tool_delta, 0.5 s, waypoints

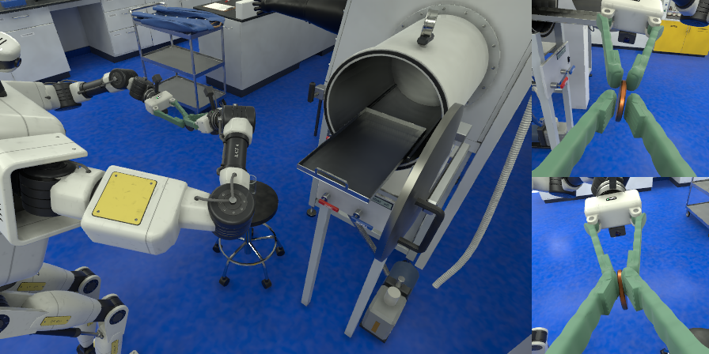R -243 601 1005, -68 38 62, 65 -7 75, 5. L -271 623 1032, 76 17 -63, -65 7 -76, 11. Camera 1788, 2 65 76, 100 -3 0

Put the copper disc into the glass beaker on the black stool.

R498500491500500500496 L500500491500500500517
